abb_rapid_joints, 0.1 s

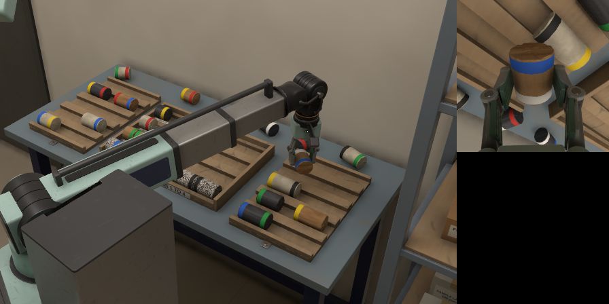R joints 105 95 135 135 0 -95 115, -142 -702 93, 0 0 -100, 65 76 0, 46. Torso joints 643. Base. Camera -827 426 1082, 52 -61 -60, -76 -65 1
MoveAbsJ [105.2,95.0,134.9,134.9,-0.2,-94.8,115.0], vmax, fine, tool0;
g_MoveTo 46.5;
Set_torso [642.9];
Set_base [0.0,0.0,0.0];

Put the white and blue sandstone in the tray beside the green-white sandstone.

MoveAbsJ [99.4,95.3,111.9,111.9,-0.2,-95.1,111.2], vmax, fine, tool0;
g_MoveTo 34.7;
Set_base [-0.1,0.0,0.0];
